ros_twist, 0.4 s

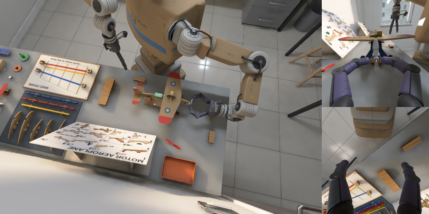R 283 27 102, 0 0 -100, 0 100 0, 126, tips 0 -74 146, 0 74 147. L 137 453 75, 66 -75 0, -75 -66 0, 24, tips 0 21 130, 0 -20 130. Base. Camera 444 617 880, -21 -28 -94, -80 60 0

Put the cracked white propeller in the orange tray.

right_twist: {linear: {x: 0.000, y: 0.000, z: 0.000}, angular: {x: 0.00, y: 0.00, z: 0.00}}
right_gripper: {position: 0.126}
right_thumb: {thumb_x: 0.000, thumb_y: 0.000, thumb_z: 0.000}
right_index: {index_x: 0.000, index_y: 0.000, index_z: 0.000}
left_twist: {linear: {x: -0.001, y: -0.002, z: 0.001}, angular: {x: 0.00, y: 0.00, z: -0.02}}
left_gripper: {position: 0.012}
left_thumb: {thumb_x: 0.000, thumb_y: -0.014, thumb_z: 0.000}
left_index: {index_x: 0.000, index_y: 0.019, index_z: 0.000}
cmd_vel: {linear: {x: 0.000, y: 0.000}, angular: {z: 0.000}}
